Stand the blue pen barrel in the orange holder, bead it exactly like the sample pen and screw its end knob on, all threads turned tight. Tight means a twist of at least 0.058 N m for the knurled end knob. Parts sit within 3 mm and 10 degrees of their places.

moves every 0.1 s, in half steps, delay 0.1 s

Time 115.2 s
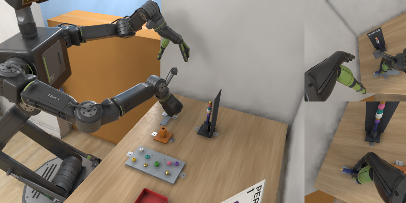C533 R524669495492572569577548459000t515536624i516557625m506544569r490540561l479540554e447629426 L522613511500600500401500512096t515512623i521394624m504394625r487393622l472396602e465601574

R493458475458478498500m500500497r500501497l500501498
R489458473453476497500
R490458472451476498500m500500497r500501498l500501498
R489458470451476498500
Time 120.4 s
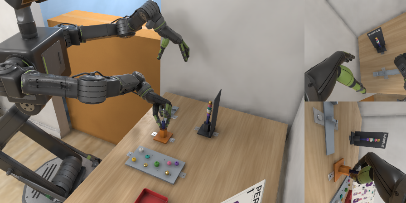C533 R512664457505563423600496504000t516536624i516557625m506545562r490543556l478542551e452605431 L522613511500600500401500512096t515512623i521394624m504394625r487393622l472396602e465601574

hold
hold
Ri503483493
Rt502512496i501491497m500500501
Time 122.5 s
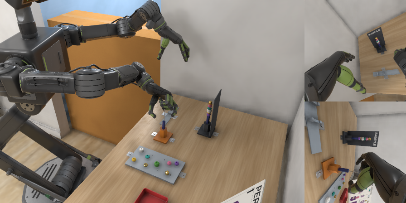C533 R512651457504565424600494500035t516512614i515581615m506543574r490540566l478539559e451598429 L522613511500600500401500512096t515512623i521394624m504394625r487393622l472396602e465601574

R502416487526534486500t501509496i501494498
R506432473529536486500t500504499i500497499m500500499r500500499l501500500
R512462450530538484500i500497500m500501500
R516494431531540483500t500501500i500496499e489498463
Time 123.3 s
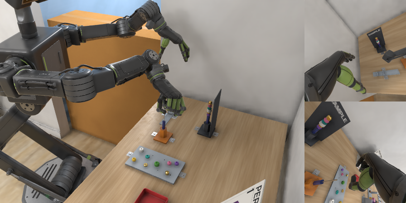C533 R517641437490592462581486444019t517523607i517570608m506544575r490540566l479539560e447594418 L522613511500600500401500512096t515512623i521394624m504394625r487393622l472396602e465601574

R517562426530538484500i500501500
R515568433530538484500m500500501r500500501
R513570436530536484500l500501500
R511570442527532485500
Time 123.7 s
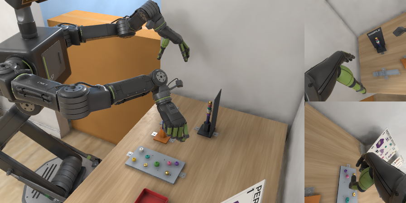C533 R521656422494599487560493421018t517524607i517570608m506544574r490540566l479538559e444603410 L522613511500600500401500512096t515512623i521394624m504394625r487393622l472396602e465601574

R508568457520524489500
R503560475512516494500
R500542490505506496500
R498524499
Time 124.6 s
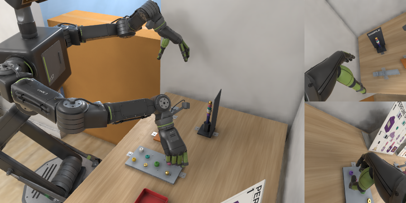C533 R523673414500600501547500412018t517524607i517570608m506544575r490540566l478539559e441613406 L522613511500600500401500512096t515512623i521394624m504394625r487393622l472396602e465601574

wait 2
R498512503t500501500i500499500
R498528503t500505499i500496499m500500498r500500498l501500499
R498530503t500502499i500498499m500500499r500500499l501500500
R497520501501502498500t501506498i501495498m500500498r500500498l500500499
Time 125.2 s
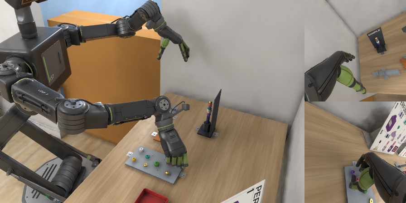C533 R523676415500600500547500412016t517525607i517569608m506544574r490540566l479539559e442614407 L522613511500600500401500512096t515512623i521394624m504394625r487393622l472396602e465601574

R497510501t500499500i500499500m500500501r500500501l500500501
R497502501500500500500t501503499i501496499m500500499r500500499l500500499
Rt500499501i500500501m500500501r500500501l500500501
Rt500499501i500501501
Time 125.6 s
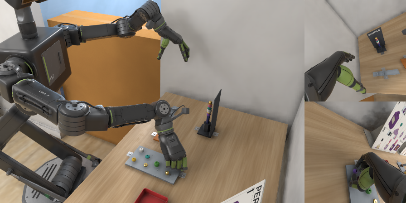C533 R523679415500600501546501411011t517529605i518565606m506544573r490540565l479539559e442616407 L522613511500600500401500512096t515512623i521394624m504394625r487393622l472396602e465601574

hold
hold
R499496502
hold
R499496502
hold
hold
Rt500505500i500495500
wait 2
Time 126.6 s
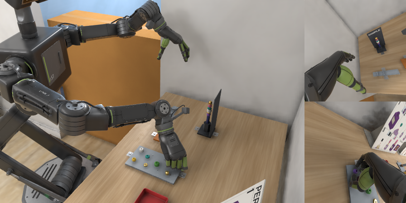C533 R523679415500600501546501411012t517528607i518566608m506544574r490540566l478539559e442616407 L522613511500600500401500512096t515512623i521394624m504394625r487393622l472396602e465601574

Ri500495500
Rt500501500
Rt500498500i500495500
Rt500499500i500499500
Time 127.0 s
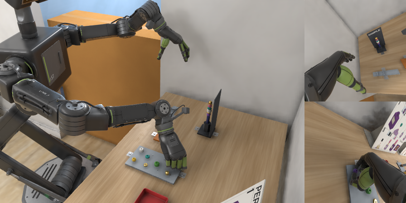C533 R523679415500600501546501411005t517532607i518560608m506544574r490540566l478539559e442616407 L522613511500600500401500512096t515512623i521394624m504394625r487393622l472396602e465601574

Rt501502499i501498499m500500499r500500499l501500499
Rt501504498i501498498m500500497r500500497l501500497
Rt501505498i501496498
R497490501m500500497r500500497
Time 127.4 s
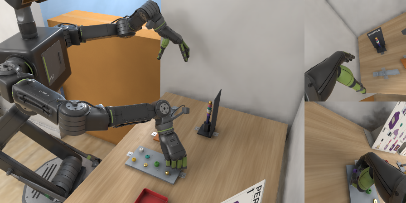C533 R523679415500600501546501411004t518532606i519558608m506544573r490540565l479539558e442616407 L522613511500600500401500512096t515512623i521394624m504394625r487393622l472396602e465601574

R497478501t500503499m500500497r500500497l500500498
R497464505500498500500m500500497l500500498
R495454511500492500500m500500497r500500497l500501498
R491442523500482500500
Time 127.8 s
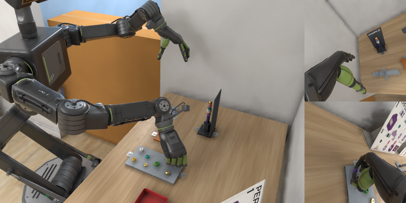C533 R523675415500600501547501412003t518533606i519558608m507544569r490540561l479540555e442614407 L522613511500600500401500512096t515512623i521394624m504394625r487393622l472396602e465601574

R487432540500468500500m500500497r500501498l500501498
R483422554500458500500
R481416560500454500500
R481410562500450500500m500501499r500501499l500501499
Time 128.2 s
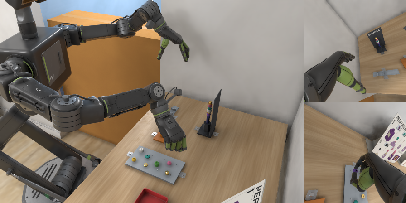C533 R521662423500600501565500424003t518533606i519558608m507544566r490541559l478541553e439607402 L522613511500600500401500512096t515512623i521394624m504394625r487393622l472396602e465601574

R480410564500450500500
R479418566500450500500
R479434573500450500500r500501499
R479460573499454502500
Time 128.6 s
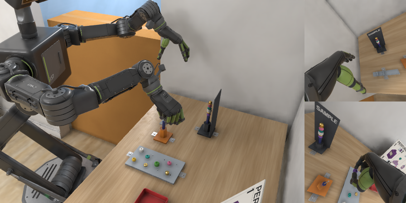C533 R517643437500600501588500452003t518533606i519558608m507545565r490541558l478542552e436599399 L522613511500600500401500512096t515512623i521394624m504394625r487393622l472396602e465601574

R479486573500462500500
R480502561500474500500
R484504545500486500500
R492502526
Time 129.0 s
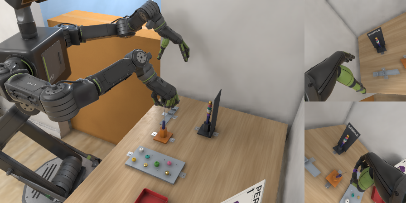C533 R513639451500600500598500479003t518533606i519558608m507545565r490542557l478542552e437597401 L522613511500600500401500512096t515512623i521394624m504394625r487393622l472396602e465601574

R495500511
hold
hold
hold
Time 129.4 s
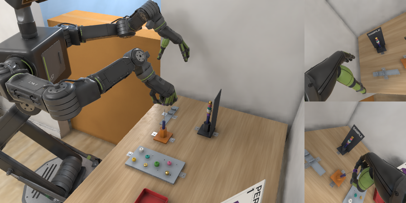C533 R512639455500600500598500481003t518533606i519558608m507545565r490542557l478542552e438597402 L522613511500600500401500512096t515512623i521394624m504394625r487393622l472396602e465601574

hold
R500500500501500503500
R500504500498500506500
R502508501496500509500
R502510501497500512500
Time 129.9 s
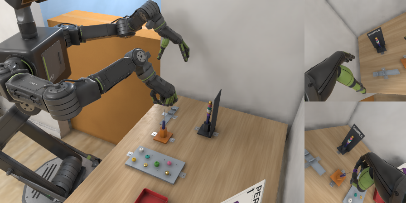C533 R512640455498600500598502481003t518533606i519558608m507545565r490542557l478542552e439597402 L522613511500600500401500512096t515512623i521394624m504394625r487393622l472396602e465601574

R499508502496500509500
R497508501
R498508499499500502500
R498510499
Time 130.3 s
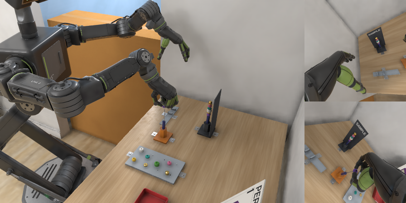C533 R513642455491600497598508481003t518533606i519558608m507545565r490542557l478542552e441597405 L522613511500600500401500512096t515512623i521394624m504394625r487393622l472396602e465601574

R499510502
R499510502
R497510501
R497506501
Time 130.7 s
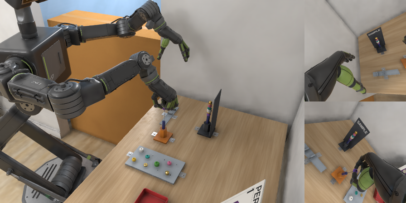C533 R513645455491600497598508481003t518533606i519558608m507545565r490542557l478542552e441598405 L522613511500600500401500512096t515512623i521394624m504394625r487393622l472396602e465601574

R497502501
hold
hold
hold
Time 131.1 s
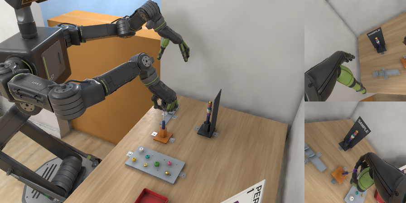C533 R513646455491600497598508481003t518533606i519558608m507545565r490542557l478542552e441599405 L522613511500600500401500512096t515512623i521394624m504394625r487393622l472396602e465601574

R497504501
R496512499
R496526499
R496538499
R494546501
